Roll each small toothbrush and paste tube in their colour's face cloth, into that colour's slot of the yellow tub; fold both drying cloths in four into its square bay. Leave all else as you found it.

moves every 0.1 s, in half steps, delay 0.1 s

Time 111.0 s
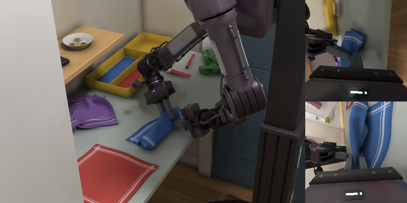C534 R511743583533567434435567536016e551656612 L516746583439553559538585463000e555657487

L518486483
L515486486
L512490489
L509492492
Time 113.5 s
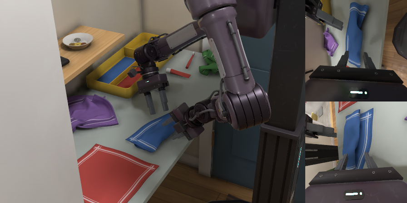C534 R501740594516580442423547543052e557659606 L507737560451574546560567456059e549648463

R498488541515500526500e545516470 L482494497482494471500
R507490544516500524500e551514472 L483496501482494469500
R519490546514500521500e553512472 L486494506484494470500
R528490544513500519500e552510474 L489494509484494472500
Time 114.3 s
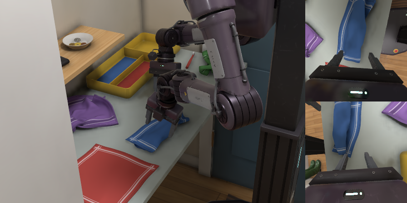C534 R508735613489592462413510549052e580664597 L500735561487597520585521451080e550656477

R521494527509498511500 L494494505489496482500
R514494517506498508500 L497496501491498487500
R508496509503500503500
L501500498499500497500
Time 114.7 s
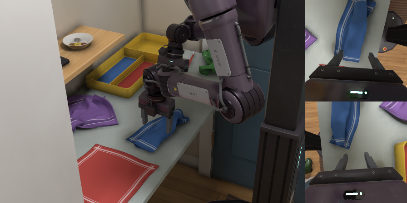C534 R511734619482593467412500548052e586664597 L499734562500599512587506452080e552658485

hold
hold
L501506509498504499513
L503514518496510501500
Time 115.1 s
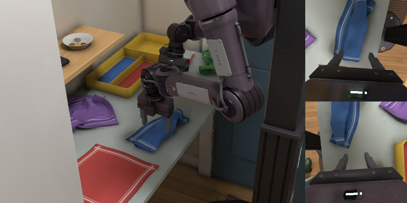C534 R511734619482593467412500548052e586664597 L499735562501599512587505451080e551659486

L502520526494514500500
L502524528492514498500
L502530526492512498500
L505534518496510499500
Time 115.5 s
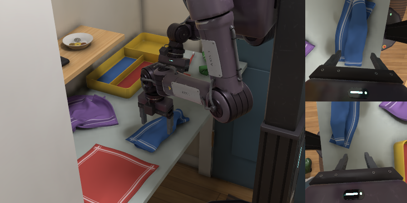C534 R511734619482593467412501548052e586664597 L499740568503600506582501443093e543662491

L503534509
L503532503500502500500
L502526501
L502518501
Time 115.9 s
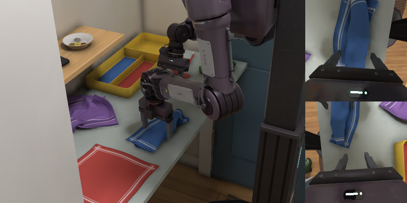C534 R512734619482593467412500548052e586664597 L500747570503600504580500439093e540663494

L500510500
hold
hold
hold
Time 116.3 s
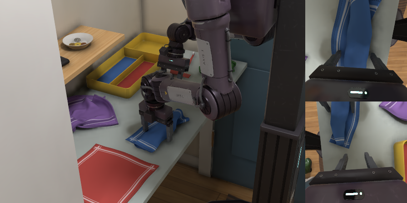C534 R511734619482593467412501548052e586664597 L499749571503600505580500440093e540663494

L503498499500500500497
L503498499500500500496
hold
L501500498
L501500498500500500497
hold
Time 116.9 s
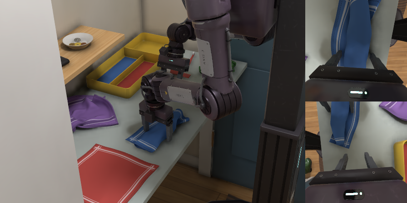C534 R511734619482593467412501548052e586664597 L500749571503600504580500440086e540663494

L501498498500500500497
hold
L503500499499500502497
hold
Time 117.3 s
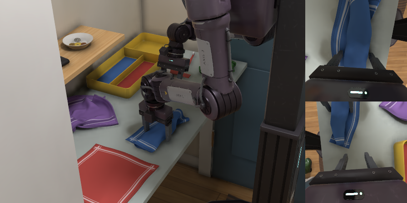C534 R511734619482593467412501548052e586664597 L500749570503600504580500440080e540663494

L500498500500500500497
hold
L501500498500500500497
L501500498
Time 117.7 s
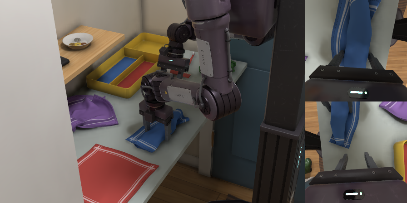C534 R511734619482593467412501548052e586664597 L500749571503600504580500440074e540663494

L503498499500500500497
L503498499
L503500499502500501497
hold
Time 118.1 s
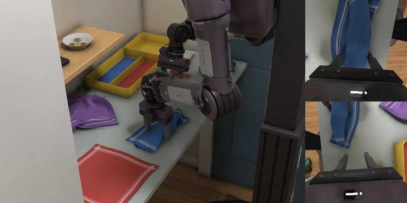C534 R511734619482593467412501548052e586664597 L500749571503600504580500440068e540663494

L501498498500500500497
hold
L500500500500500500497
L500500500
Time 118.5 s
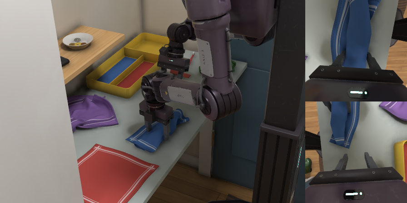C534 R511734619482593467412501548052e586664597 L500749570503600504580500440062e540663494

L501498498500500500497
hold
L503500499500500500497
hold
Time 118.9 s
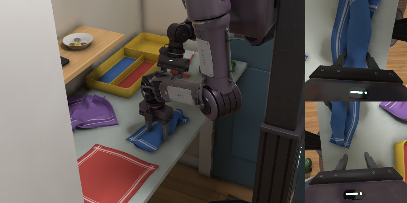C534 R511734619482593467412501548052e586664597 L500749570503600504580500440056e540663494

L500500500500500500497
hold
L501498498500500500497
hold
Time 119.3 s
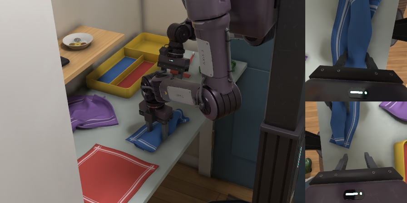C534 R511734619482593467412501548052e586664597 L499749571503600504580500440050e540663494

L503500499500500500497
hold
L500498500500500500497
hold
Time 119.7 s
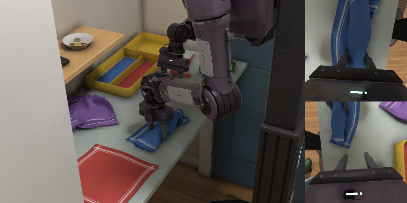C534 R511734619482593467412501548052e586664597 L500749571503600504580500440044e540663494

L501498498502500501497
L503500499
L503500499500500500497
hold
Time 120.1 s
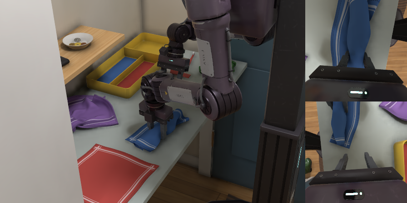C534 R511734619482593467412501548052e586664597 L500749570503600505580500440039e540663494

L500498500500500500497
hold
hold
hold
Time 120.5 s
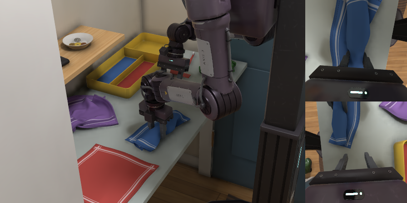C534 R511734619482593467412501548052e586664597 L499749571503600505580500440037e540663494

hold
hold
hold
hold
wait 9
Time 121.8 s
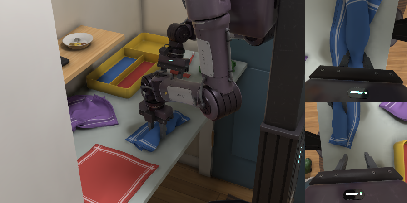C534 R511734619482593467412501548052e586664597 L499749571503600505580500440037e540663494

hold
hold
hold
hold
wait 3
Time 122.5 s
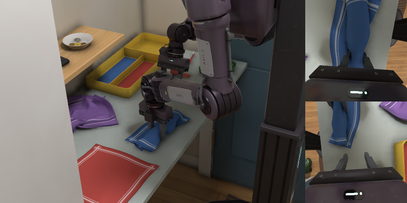C534 R511734619482593467412501548052e586664597 L499749571503600505580500440037e540663494

hold
hold
hold
hold
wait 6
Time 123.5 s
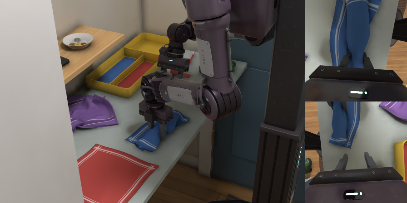C534 R511734619482593467412501548052e586664597 L499749571503600505580500440037e540663494

hold
hold
hold
hold
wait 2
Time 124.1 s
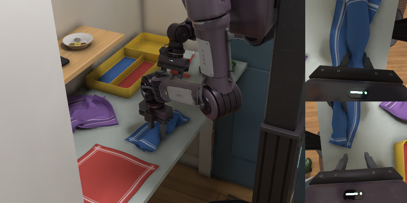C534 R511734619482593467412501548052e586664597 L499749571503600505580500440037e540663494

hold
hold
hold
hold
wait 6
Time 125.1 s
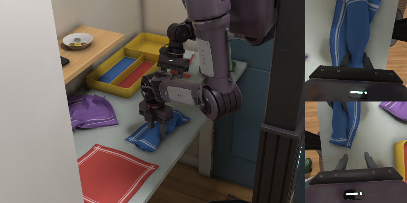C534 R511734619482593467412501548052e586664597 L499749571503600505580500440037e540663494

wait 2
L503494497497498497500
L506488495494496494500
L507480498493496489500
L508478496491496487500
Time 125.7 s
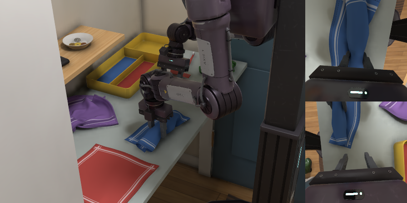C534 R511734619482593467412501548052e586664597 L500747570508600501581494441037e541663497

L513484491494494492500
L518494489497492497500
L518504489499492502500
L514510490504494508500
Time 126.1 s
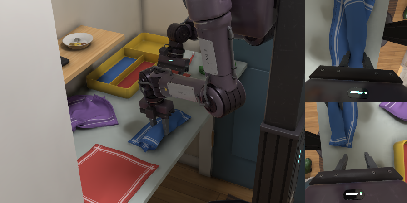C534 R512734619482593467412500548052e586664597 L503745569511599499584490446037e543662496

L511514493507496511500
L508514496507496511500
L505510497506498508500
L505508497505498506500
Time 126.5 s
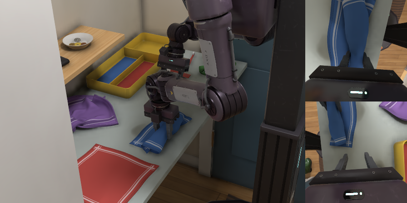C534 R511734619482593467412501548052e586664597 L505748568504600503585498448037e543662491

hold
hold
hold
hold
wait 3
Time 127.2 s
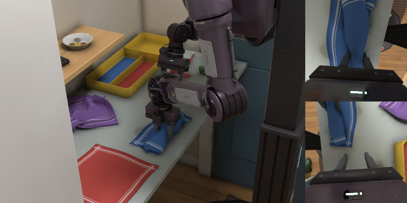C534 R511734619482593467412501548052e586664597 L505749567503600504586500449037e543661490

hold
hold
hold
hold
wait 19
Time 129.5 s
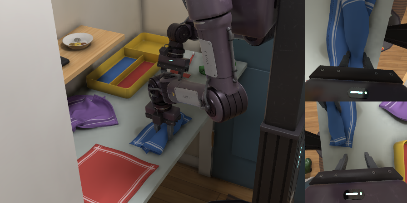C534 R511734619482593467412501548052e586664597 L505749567503600504586500449036e543661490

hold
hold
hold
hold
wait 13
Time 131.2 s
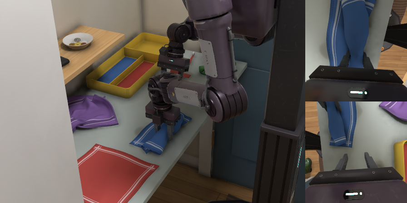C534 R511734619482593467412501548052e586664597 L505749567503600504586500449037e543661490

hold
hold
hold
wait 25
R495504484497500503460
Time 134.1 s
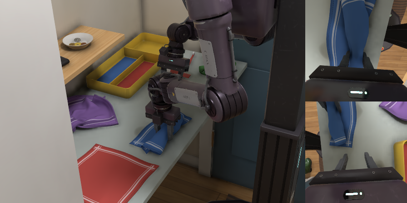C534 R511734619482593467412501548052e586664597 L505749567503600504586500449037e543661490

R487508467492500504460
R479512454490500505460
R473514446487500509500
R472514441487500509462
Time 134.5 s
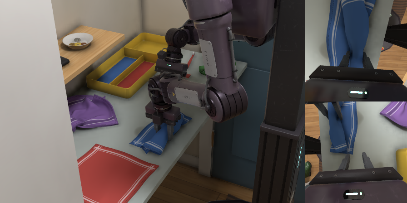C534 R507737610478589460412501548024e586664596 L505749567503600504586500449037e543661490

R474514442487500509500
R474514442487502509500e492498485
R474514442487502509500e488498484
R472516441487500509500e486498490
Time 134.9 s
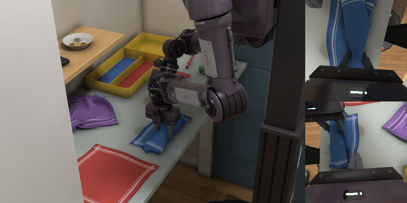C534 R501741597473583451413501549000e585663593 L505749567503600504586500449036e543661490

R475518446489500507500
R480526456494500505500
R485532466497500503500
R491528476
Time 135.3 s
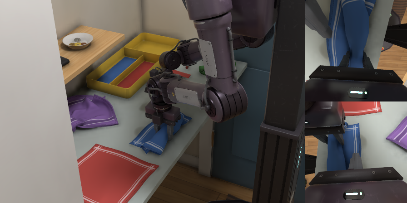C534 R496747587470579446413500548000e582663593 L505749567503600504586500449037e543661490

R494520486
R496510492
hold
hold
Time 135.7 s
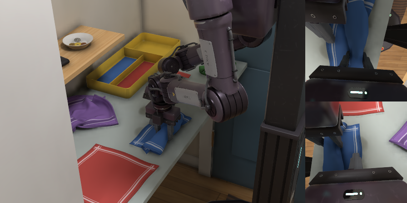C534 R495749585470579446413500549000e581663593 L505749567503600504586500449036e543661490

hold
hold
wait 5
L501500498502500501504
hold
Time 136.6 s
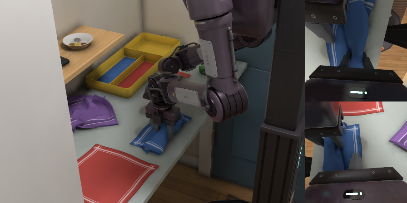C534 R494749585470579446413500548000e581663593 L505749567503600505586500449037e543661490

hold
L500498500
hold
hold
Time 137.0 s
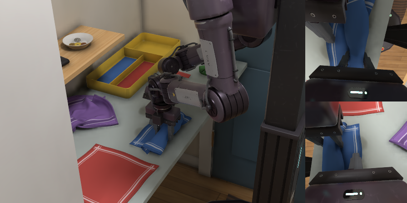C534 R494749585470579446413500549000e581663593 L505749567503600505586500449040e543661490

hold
R497504501
R492504504
R490504505
R489504507
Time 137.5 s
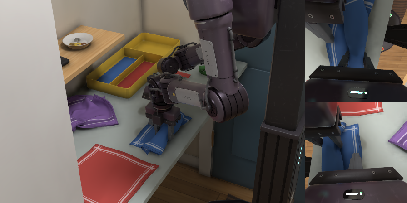C534 R493749585470579446412500548000e580663594 L505749567503600505586500449040e543661490

R489504507
R489504507
R489504507
R489504507
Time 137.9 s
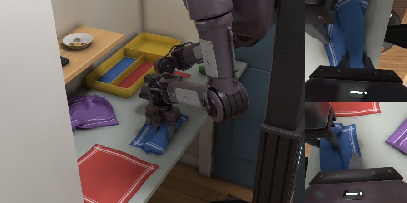C534 R490749586470578446412500548000e577663596 L505749567503600505586500449041e543661490

R491504508 L503500499499500502497
R491504508 L503500499497500501509
R489504509
R489504509
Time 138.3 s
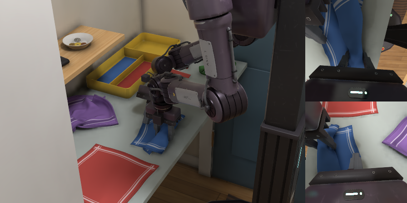C534 R488749588470578446412500548000e574663597 L505749567502600504586501449038e542661490

hold
hold
hold
hold
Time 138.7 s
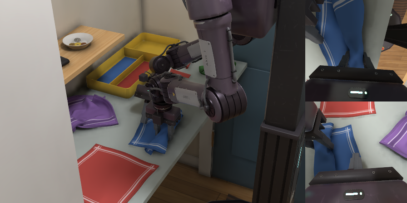C534 R487749588470578446412500548000e574663598 L505749567502600504586500449040e542661490

hold
R508486515504504495500 L500498500501500498512
R515470528507506492500
R513476519506502495500
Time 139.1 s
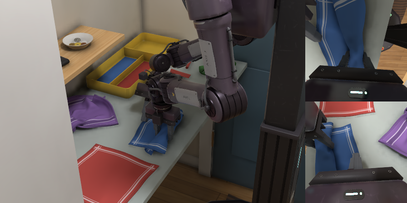C534 R488746591471581448414502550000e576663597 L505749567503600504586500449040e543661490

R507492504503500499500
L503500499
hold
hold
R502498501
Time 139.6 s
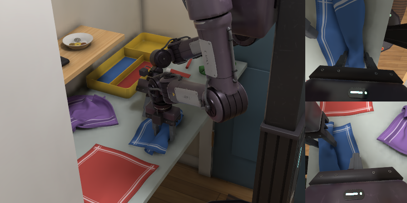C534 R489745592472581449414502550000e576663596 L505749567503600505586500449052e543661490

hold
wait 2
R509488513505512491500 L499476497
R517480526509524484500 L497454497499498502500
R519480527510528482500e528500490 L491448495499488502500
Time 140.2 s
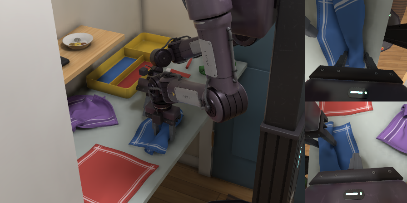C534 R490743594473584453417504556000e579663594 L505745567503600505586500449052e543661488

R518488522510528482500 L485456493500476500500
R516492522510528482500 L480472496498470499500
R514494521508528481500 L478488497498468499500
R514496521507528483500 L478496495498466499500
